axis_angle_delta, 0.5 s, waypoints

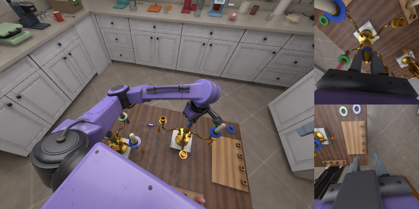R 520 -361 406, 0 0 -100, 39 -92 0, 41. L 425 21 301, 0 0 -100, -83 55 0, 26. Base. Head 29 54. Camera 114 34 810, 51 28 -81, 48 -88 0

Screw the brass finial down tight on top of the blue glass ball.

right position: 0.0 0.1 0.0
left position: 0.0 0.1 0.0; rotation: 0.00 0.00 1.00 28.0; gripper: 4.1
base: 0.0 0.0 0.0
head: -0.1 0.0
